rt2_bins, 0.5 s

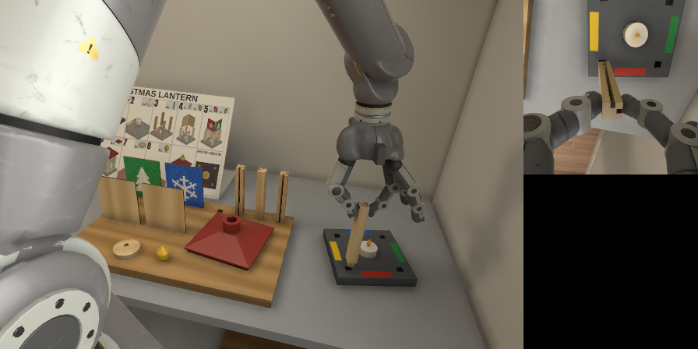R 622 1 181, 6 -7 -100, 68 -73 9, 12, tips 0 -19 175, 30 97 176, 0 17 177, -30 95 176. Camera 61 -220 537, 67 58 -46, 67 -74 5

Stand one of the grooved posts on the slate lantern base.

0 128 129 121 128 128 128 255 128 128 128 128 128 128 128 128 128 128 128 128
